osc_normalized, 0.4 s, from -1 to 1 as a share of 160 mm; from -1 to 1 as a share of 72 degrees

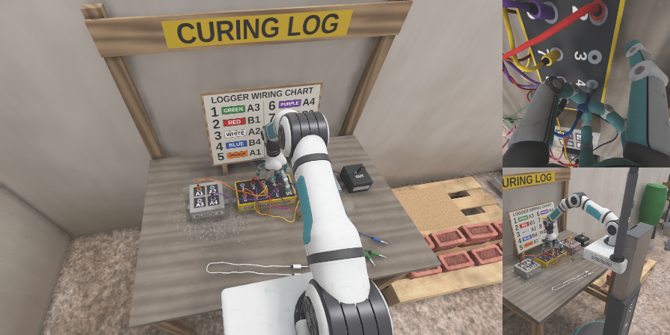R 672 -64 93, -14 -12 -98, 62 -79 1, 9, tips 0 -13 133, 89 -29 145, 7 9 131, -8 12 134, -89 -28 145. Base. Camera 19 173 976, 63 -12 -76, -18 -98 0

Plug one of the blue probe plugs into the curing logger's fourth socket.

[0.047, 0.041, -0.025, 0.027, -0.033, 0.000, 1.00, 0.000, 0.015, -0.008, 0.000, 0.000, 0.000, -0.005, -0.007, -0.010, 0.006, -0.006, -0.004, 0.000, 0.000, 0.000, 0.000, 0.000, 0.000]
